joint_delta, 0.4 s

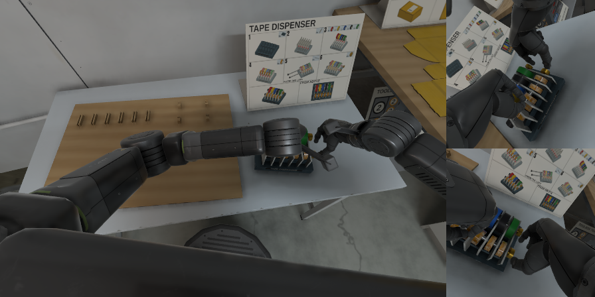R joints 34 61 -47 121 45 -66 52, 421 -244 97, -10 14 -99, 99 5 -9, 21, tips 15 21 124, 15 72 125, 7 43 74, -10 40 66, -21 39 59. L joints 52 2 -75 102 18 -87 55, 394 -143 107, 4 -1 -100, -88 47 -4, 0, tips 10 -41 123, 17 -52 124, 6 -43 73, -10 -41 62, -21 -39 58. Torso joints 297. Base. Head 7 58. Camera 78 6 621, 50 7 -87, 12 -99 -1

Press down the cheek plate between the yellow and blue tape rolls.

R500500500500500500500500t500500500i500500500m500500500r500500500l499500499 L456439370531211324747500t505503501i499496501m500500501r500500503l500500501 B500500500 E499500
